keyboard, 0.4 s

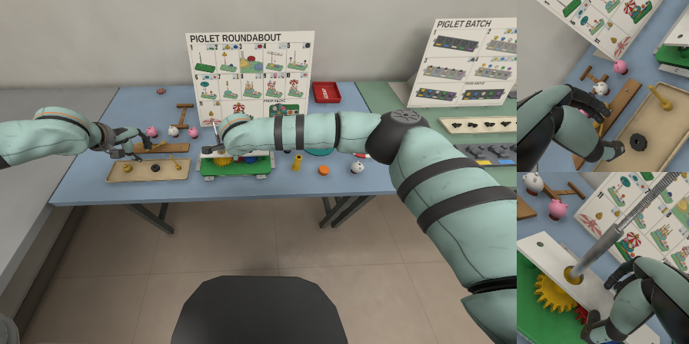R -75 465 378, -8 100 -1, -5 0 100, 22, tips 14 15 91, 13 63 92, 5 37 52. L -343 426 346, 0 100 0, -15 0 -99, 35, tips 13 -15 104, 20 -63 105, 5 -64 105. Base. Head 1 46. Camera 518, 0 84 54, 100 0 0

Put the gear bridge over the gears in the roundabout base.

R> f7 x15 L> f1
